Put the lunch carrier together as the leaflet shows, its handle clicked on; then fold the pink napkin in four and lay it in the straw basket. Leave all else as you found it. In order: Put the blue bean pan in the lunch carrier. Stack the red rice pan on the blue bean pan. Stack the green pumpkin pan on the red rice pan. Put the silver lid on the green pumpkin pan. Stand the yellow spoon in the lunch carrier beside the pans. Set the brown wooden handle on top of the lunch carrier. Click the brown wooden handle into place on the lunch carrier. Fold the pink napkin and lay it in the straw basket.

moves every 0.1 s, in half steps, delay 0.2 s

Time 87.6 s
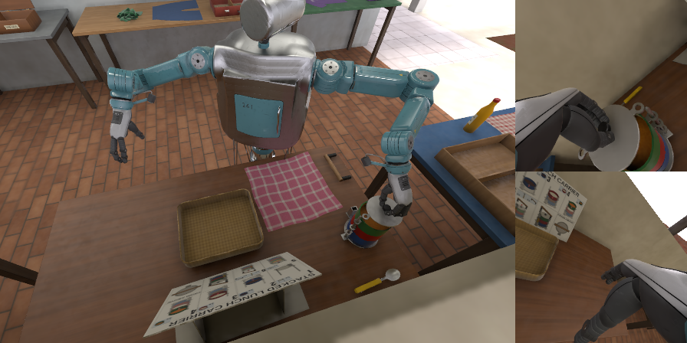C553 R398648390500600500476500403096t515488623i521606624m504606625e382635474 L613666340500600500467500595016t516470624i522440626m504438625e644609426

L500500502496504502500
L500502504494506504500
hold
hold
L500500500500502500500
hold
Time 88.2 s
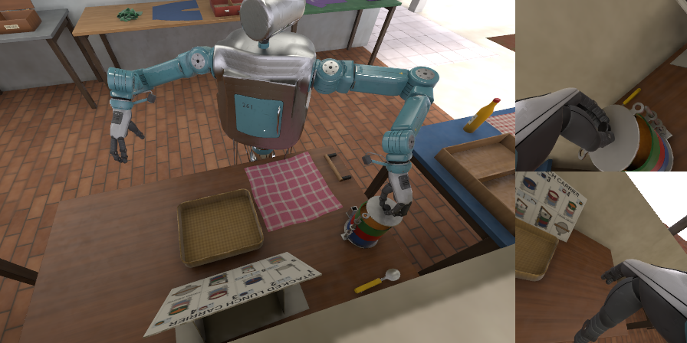C553 R398648390500600500476500403096t515488623i521606624m504606625e382635474 L613666341499600497470502595016t516470624i522440626m504438625e645608428

hold
hold
L500506498
L502516498500498500500
L502520498
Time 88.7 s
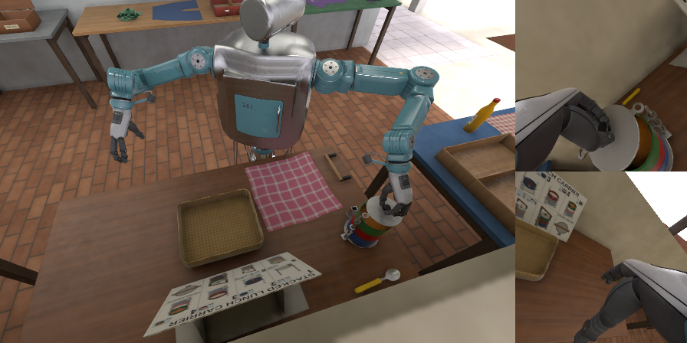C553 R398648390500600500476500403096t515488623i521606624m504606625e382635474 L613666341499600497471502596016t516470624i522440626m504438625e645608428

L500520500
L500512500
hold
hold
hold
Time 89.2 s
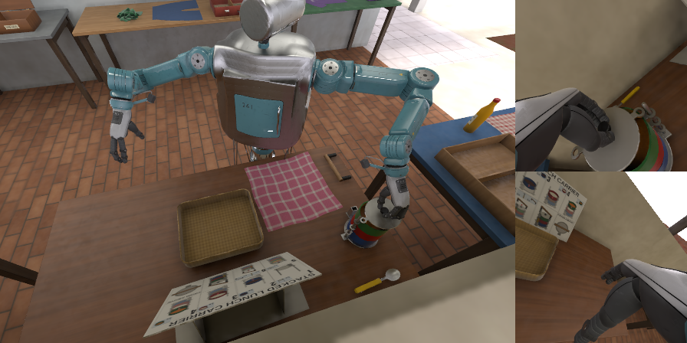C553 R398648390500600500476500403096t515488623i521606624m504606625e382635474 L613670340499600497470502595016t517470624i522440626m504439625e645609427

hold
L500490500t500491498i499508497m500502500
L500480500
L500476500
L500478500
L500486500
hold
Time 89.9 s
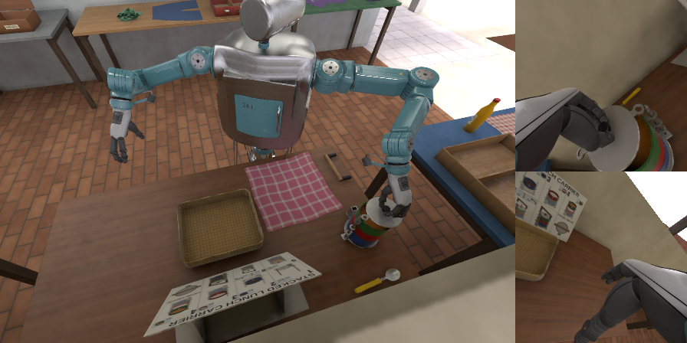C553 R398648390500600500476500403096t515488623i521606624m504606625e382635474 L613667340499600497470502595016t516471624i522440625m504438625e645608428

hold
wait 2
L510502498500500504500
L518504497500500508500
L514504499
hold
